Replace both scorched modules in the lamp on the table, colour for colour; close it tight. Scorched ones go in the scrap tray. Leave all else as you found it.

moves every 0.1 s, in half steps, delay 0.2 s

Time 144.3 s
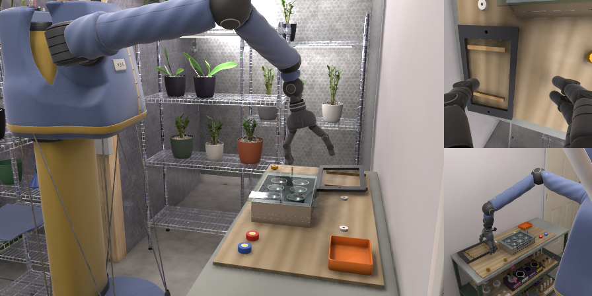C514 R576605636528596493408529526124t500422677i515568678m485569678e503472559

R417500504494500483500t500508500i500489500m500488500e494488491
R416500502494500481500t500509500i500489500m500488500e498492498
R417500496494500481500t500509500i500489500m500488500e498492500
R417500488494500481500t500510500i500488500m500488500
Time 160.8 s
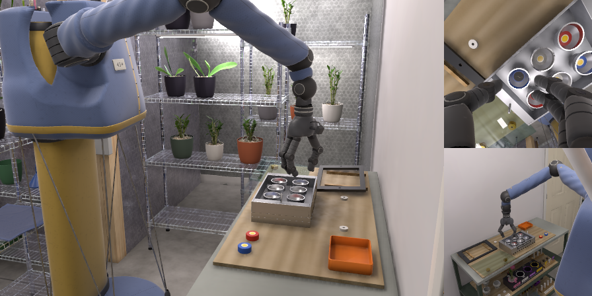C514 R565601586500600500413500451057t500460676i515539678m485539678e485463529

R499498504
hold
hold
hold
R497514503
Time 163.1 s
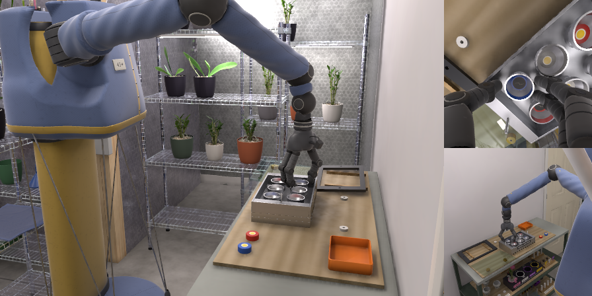C514 R564613586500600501413501451057t500460676i515539678m485539678e488471528

Rt500507500i500494500m500494500
Rt500503500i500497500m500498500
Rt500502500i500497500m500498500
Rt500502500i500498500
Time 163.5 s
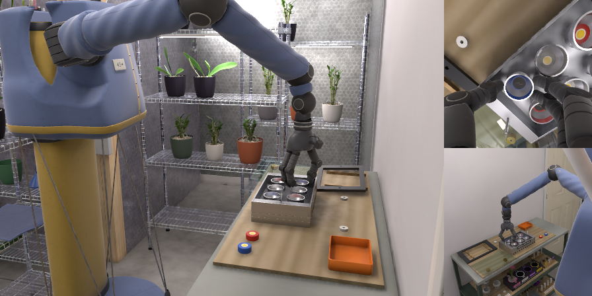C514 R564613586500600501413501451049t500464677i515535678m485535678e488471528

Rt500506499i500496499m500496499
Rt500509498i500494499m500494499
Rt500509498i500493499m500494499
R498494502t500509498i500492499m500493499
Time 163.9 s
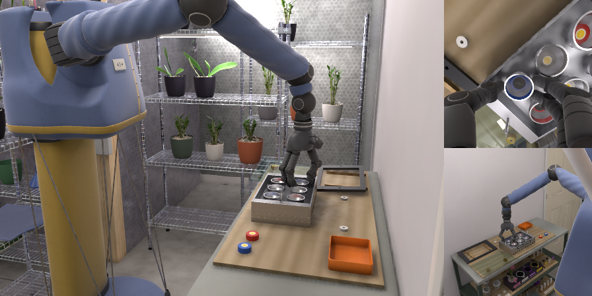C514 R564613586500600501413501451047t500465676i515534678m485534678e488471528

R498484502m500493499
R498468502
R498454500i500493498
R505448497
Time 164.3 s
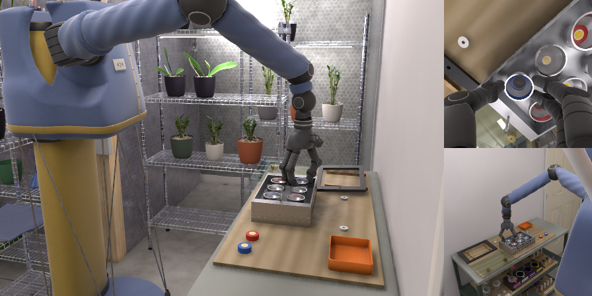C514 R565610586500600501413501451045t500466676i515534678m485534678e487469528

R535452482e506478517
R568464464
R588484454e527526531
R591508447e533554529
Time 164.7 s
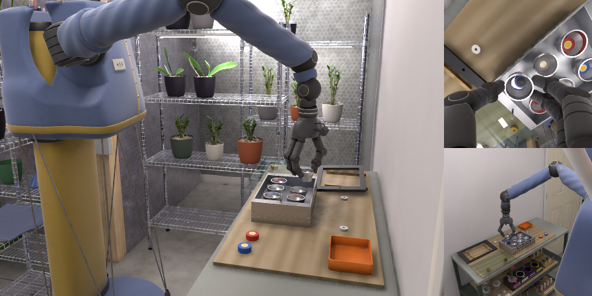C514 R572600581500600501413501451045t500466676i515533678m485534678e487464531

R572546457e536570531
R551574472e534572533
R527576484
R513560493
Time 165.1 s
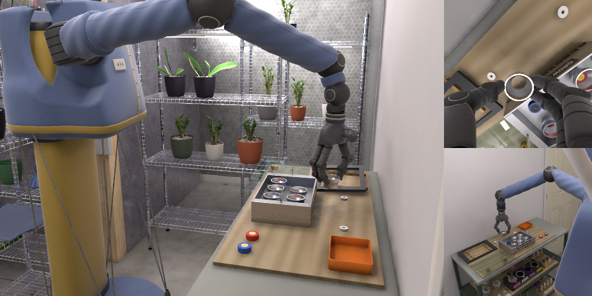C514 R589610572499600501413500451045t500466676i515533678m485534678e494476537

R502542498
R498526502
R498512502
hold
